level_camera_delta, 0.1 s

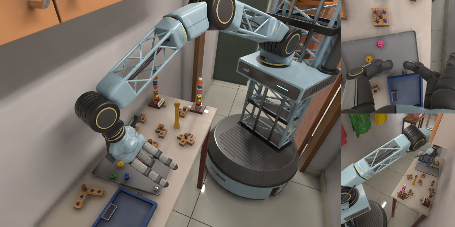R -113 587 457, 25 95 18, 84 -12 -52, 23, tips 0 -24 158, 30 125 157, 0 22 160, -30 125 157. Base. Camera 1357, -1 63 77, 100 1 0

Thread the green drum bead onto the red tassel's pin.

R444519489486511508501t500499500i500500500m500500500r500500500 B500500500
